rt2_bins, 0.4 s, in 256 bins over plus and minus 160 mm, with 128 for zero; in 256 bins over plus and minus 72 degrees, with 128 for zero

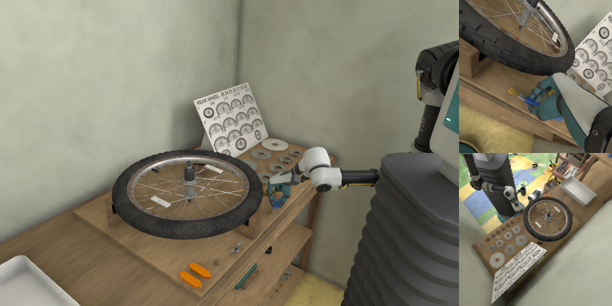R 334 -337 823, 1 0 -100, 79 -62 1, 8, tips 15 33 124, 24 56 126, 6 57 125, -10 41 58, -21 40 52. Base. Camera 561 584 1477, -5 -89 -45, -100 4 4

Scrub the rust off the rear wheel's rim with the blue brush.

0 123 83 150 124 135 116 255 127 126 129 128 129 128 128 129 128 128 129 127 128 129 128 128 128 128
